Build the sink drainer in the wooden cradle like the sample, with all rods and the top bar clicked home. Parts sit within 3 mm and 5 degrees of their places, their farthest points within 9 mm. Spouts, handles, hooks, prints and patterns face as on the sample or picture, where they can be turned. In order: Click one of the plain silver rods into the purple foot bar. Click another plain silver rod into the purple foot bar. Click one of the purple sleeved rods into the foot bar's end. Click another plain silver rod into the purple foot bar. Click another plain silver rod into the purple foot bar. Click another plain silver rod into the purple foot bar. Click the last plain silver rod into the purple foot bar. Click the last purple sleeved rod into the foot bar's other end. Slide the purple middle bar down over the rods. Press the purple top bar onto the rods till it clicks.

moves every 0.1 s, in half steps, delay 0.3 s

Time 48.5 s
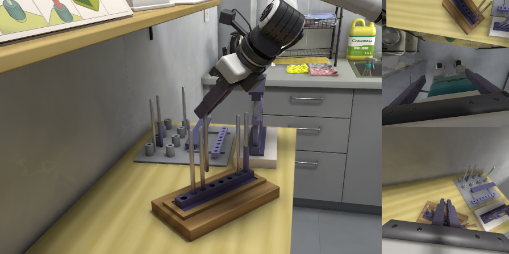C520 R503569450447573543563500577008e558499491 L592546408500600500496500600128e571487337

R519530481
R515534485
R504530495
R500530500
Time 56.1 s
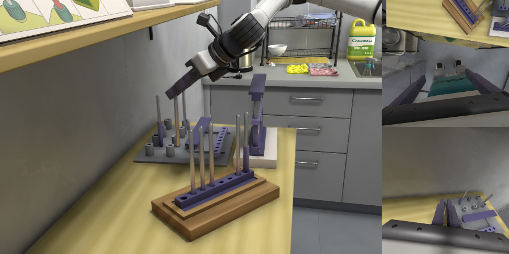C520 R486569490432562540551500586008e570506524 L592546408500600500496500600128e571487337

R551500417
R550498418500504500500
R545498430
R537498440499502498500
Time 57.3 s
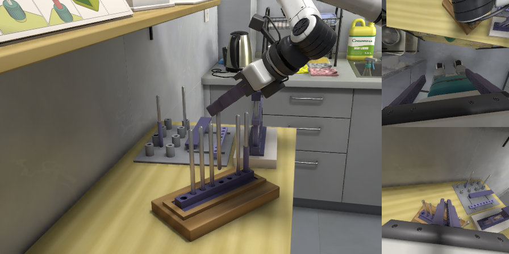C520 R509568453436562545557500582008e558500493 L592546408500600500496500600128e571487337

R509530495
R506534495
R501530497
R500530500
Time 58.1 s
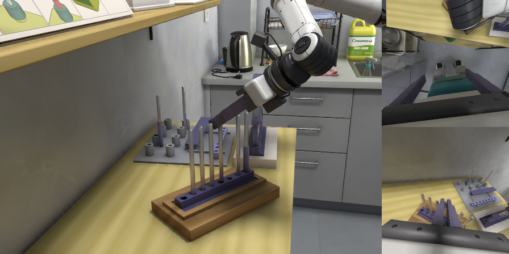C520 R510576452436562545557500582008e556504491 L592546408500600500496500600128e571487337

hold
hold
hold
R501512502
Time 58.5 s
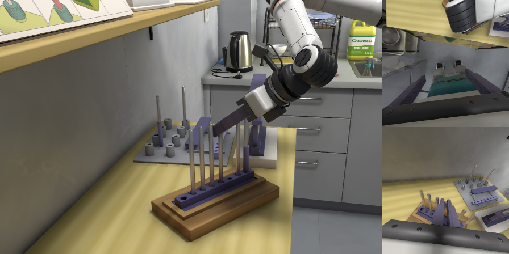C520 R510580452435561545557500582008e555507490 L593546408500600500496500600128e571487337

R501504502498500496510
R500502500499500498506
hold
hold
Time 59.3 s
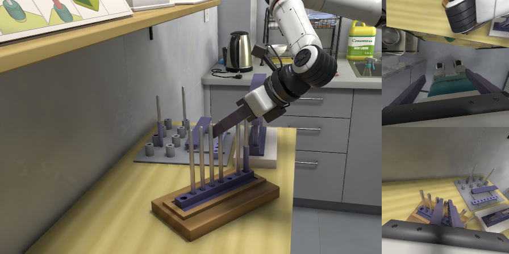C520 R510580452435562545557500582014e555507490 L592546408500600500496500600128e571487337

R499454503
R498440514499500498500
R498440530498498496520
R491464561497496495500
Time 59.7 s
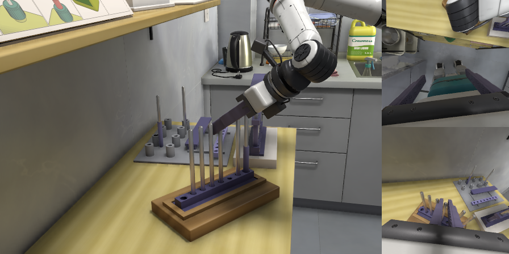C520 R510577452435562545557500582014e556506490 L592546408500600500496500600128e571487337

R486494586495494494500
R485510600495494494500
R485514602496496493500
R488514599497496495500
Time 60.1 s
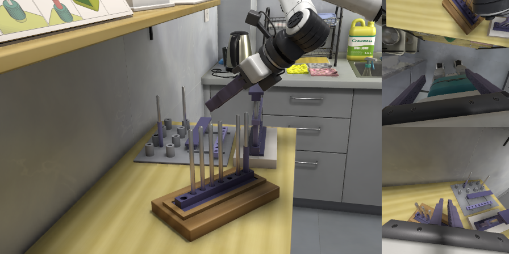C520 R509567462436565542555500583014e561499501 L592546408500600500496500600128e571487337

R489514600497498495500
R490510602497500495500
R493508603497500495500
R494508602497500495500e569520563
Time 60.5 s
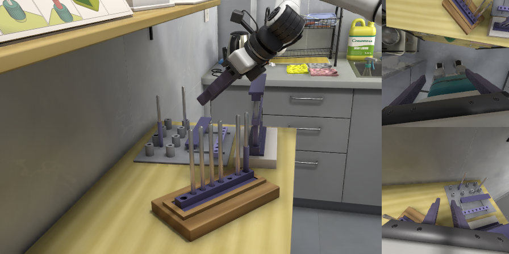C520 R506570484438569538552500585034e571502524 L592546408500600500496500600128e571487337

R495508604498502496500
R495504604498502496500
R497504603498502496500
R497504603498504496500
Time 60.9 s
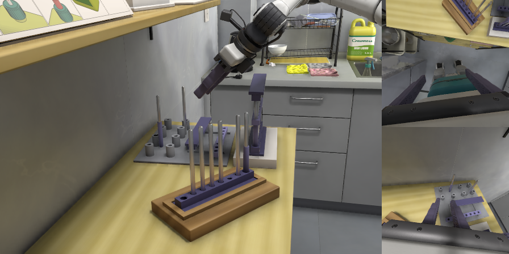C520 R504572506441572536552500586034e586507540 L592546408500600500496500600128e571487337

R494504602498504496500
R490506602498504496500
R486508600
R479510585499502498500
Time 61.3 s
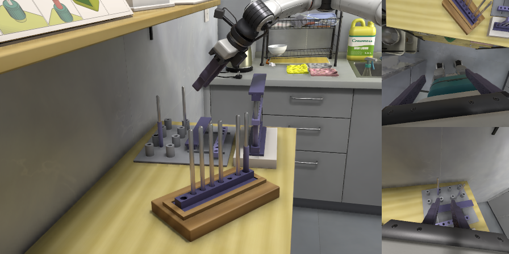C520 R503573529444575535553500584034e600514549 L592546408500600500496500600128e571487337

R473510566499502498500
R471508544
R475506526
R486502512
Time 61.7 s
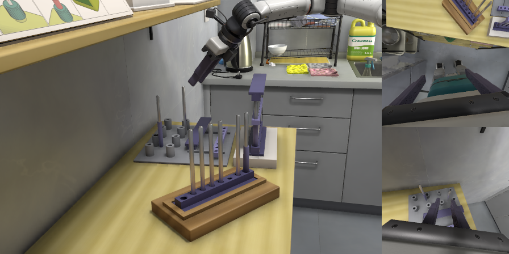C520 R500575549446576535555500584034e606518552 L592546408500600500496500600128e571487337

hold
hold
R490518507500500500490
R481536515
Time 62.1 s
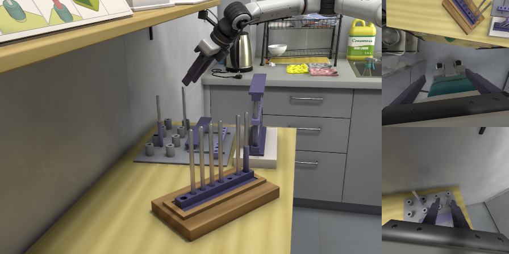C520 R495576554446576535555500583034e604517551 L592546408500600500496500600128e571487337

R472546519
R470546520
R474538516
R483526511
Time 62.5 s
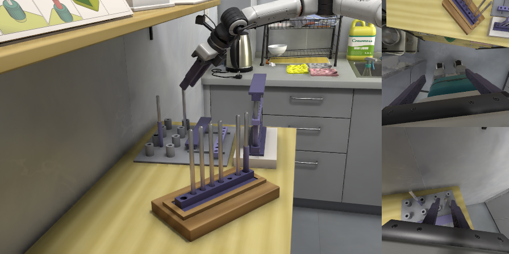C520 R493581556446577535555500583034e602518550 L592546408500600500496500600128e571487337

hold
R499502503
hold
R500500500500500500475
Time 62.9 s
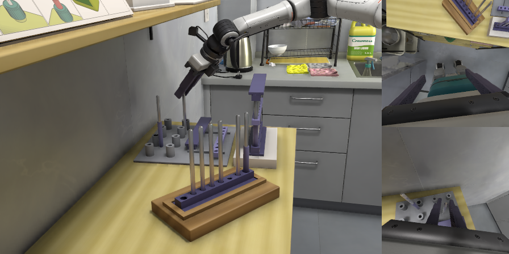C520 R488589559446577536555500583024e596519548 L592546408500600500496500600128e571487337

hold
hold
hold
hold
hold
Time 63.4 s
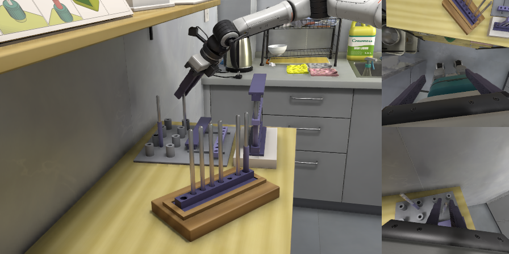C520 R488588559446576535555500583014e596519548 L592546408500600500496500600128e571487337

R500496500
R500482500
R500466500
R502446495
R505434484500502500500
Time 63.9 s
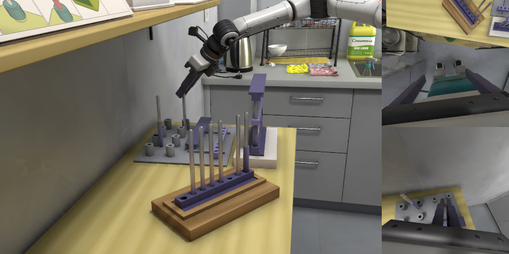C520 R488588559446577535555500583008e596519548 L592546408500600500496500600128e571487337

R511440452
R518458421502504499500
R520480404e482476487
R522494399500504500500
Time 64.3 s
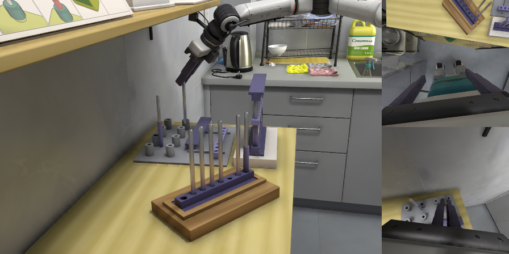C520 R489576556446576536556500583008e598517549 L592546408500600500496500600128e571487337

R523500396497506499500
R523502396
R523504398500504500500
R523502398500504500500
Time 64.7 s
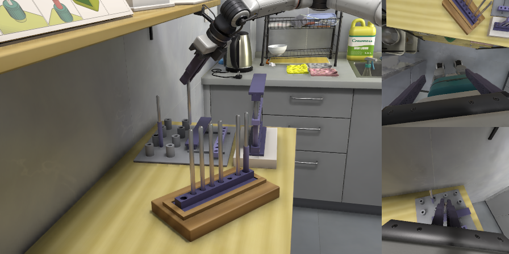C520 R493572535447576538558500581008e595513547 L592546408500600500496500600128e571487337

R525502397499506498500
R526500399499506498500e446474449
R526498399500506500500e445474441
R527496400500508500500e446474436
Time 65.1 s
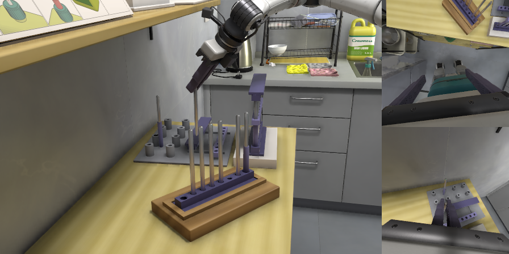C520 R498572513449576540561500579008e586509541 L592546408500600500496500600128e571487337

R529496399499508498500
R529494399499510498500
R532494400500510500500
R530492401500510500500
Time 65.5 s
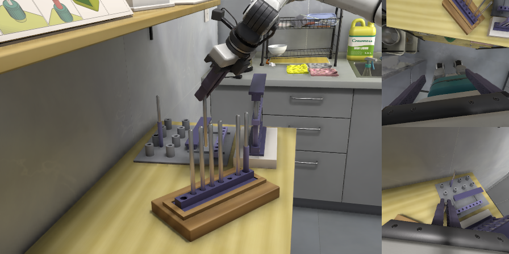C520 R504572491451576543566500575008e574504528 L592546408500600500496500600128e571487337

R526492415500508500500
R522494430499508498500
R517496451
R510496468498504501500
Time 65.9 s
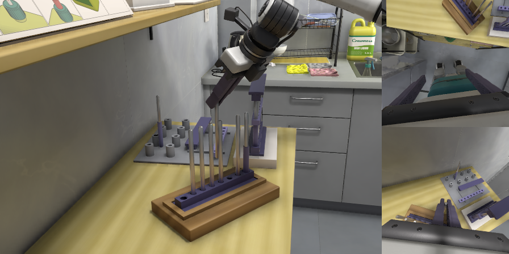C520 R511570469455576546571500570008e564501510 L592546408500600500496500600128e571487337

R505496484
R502500495500500500500
hold
hold
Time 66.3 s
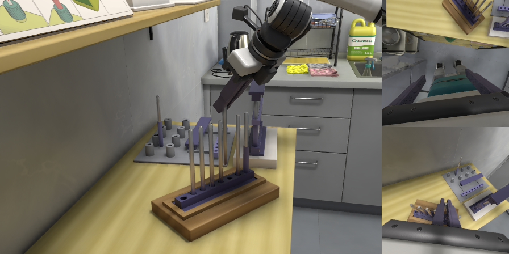C520 R514569459456576548574500567008e560500499 L592546408500600500496500600128e571487337

R509514491
R517528485
R512532489
R504530495
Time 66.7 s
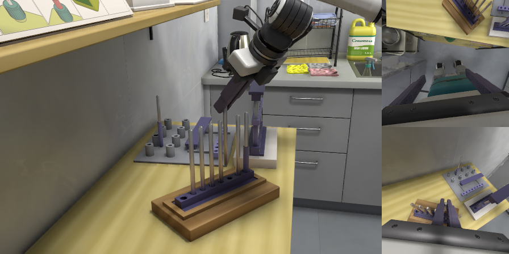C520 R514569459456576548574500568008e560500498 L592546408500600500496500600128e571487337

R500530500
R500534500
R500536500
R500536500
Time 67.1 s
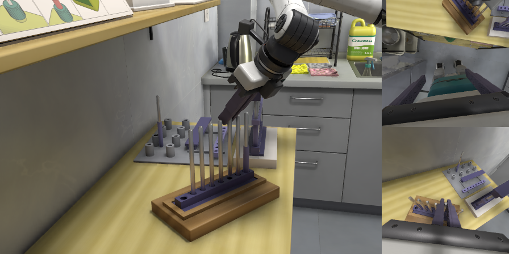C520 R517576457456576548574500568008e558503496 L592546408500600500496500600128e571487337

R500522500
R501522502
hold
hold
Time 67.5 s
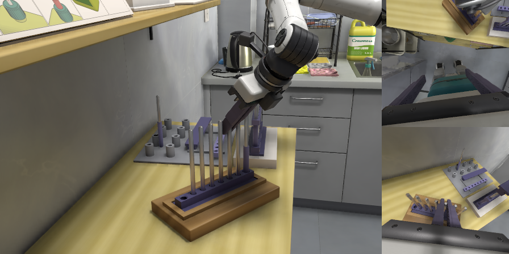C520 R516581457456576548574500568008e557506495 L592546408500600500496500600128e571487337

R501512502
R501504502499500498510
R501502502499500498507
hold
hold
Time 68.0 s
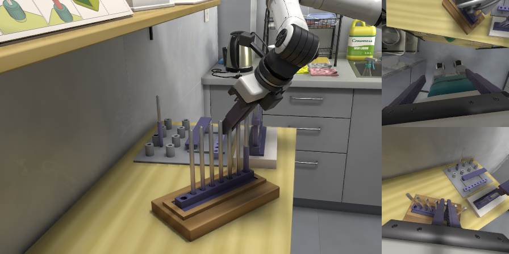C520 R516581457456576548574500568008e557506495 L592546408500600500496500600128e571487337

R500496500
R500476500
R499454503
R492444511500494500500
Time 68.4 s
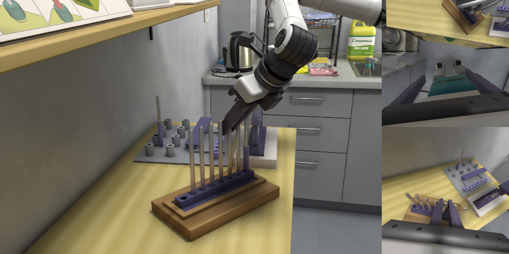C520 R517581457456576548574500568015e557506495 L592546408500600500496500600128e571487337

R482450525499488498519
R464488548499480498500
R452528568499474498500
R449540583500476500500
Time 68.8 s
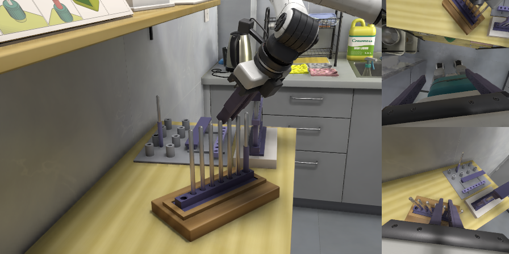C520 R516573458455576547572500569015e559502498 L592546408500600500496500600128e571487337

R450528591502482504500e540514581
R452512595504488507500
R455502596505494509500
R457498599507498510500
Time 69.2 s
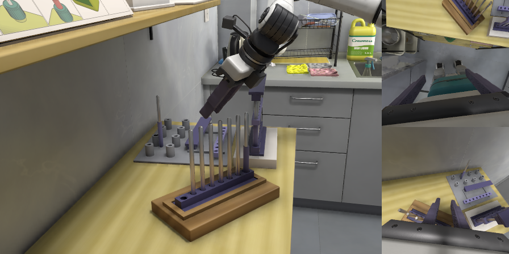C520 R507575471449577538560500580034e565504514 L592546408500600500496500600128e571487337

R456494602507498510500
R458490601506500511500
R460488600506500511500
R454490598508500512500
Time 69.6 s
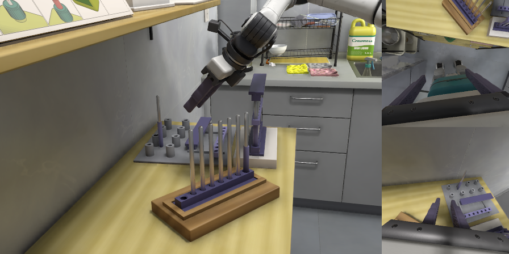C520 R497577492443573538555500584034e573507528 L592546408500600500496500600128e571487337

R452494595507502510500
R454498580505502509500e509506509
R456502563504500507500
R463504542
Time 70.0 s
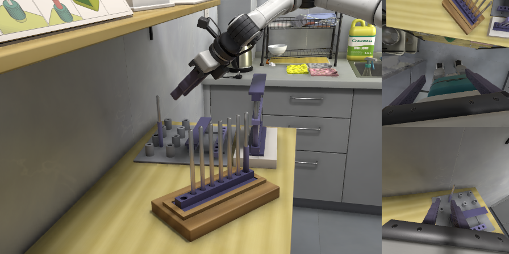C520 R487575514437566541555500584034e582510537 L592546408500600500496500600128e571487337

R473508525
R485504510
hold
R500500500
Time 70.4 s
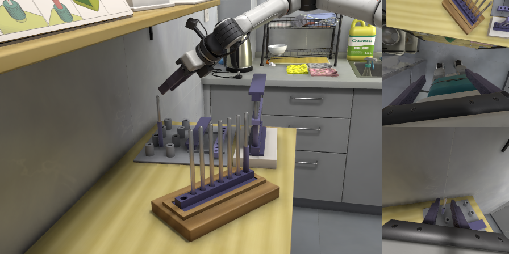C520 R478575529435562543555500584034e583512539 L592546408500600500496500600128e571487337

R500500500
R498504501500502500490
R491516505
R482532509
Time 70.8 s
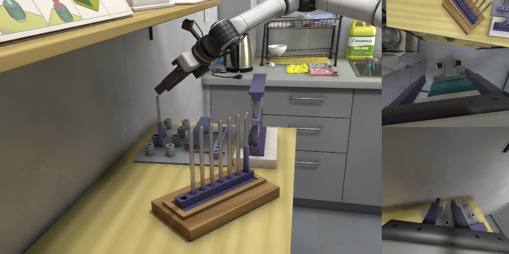C520 R476576530435562543555500584034e582512538 L592546408500600500496500600128e571487337

R474544516
R471546517
R478538514
R485524510
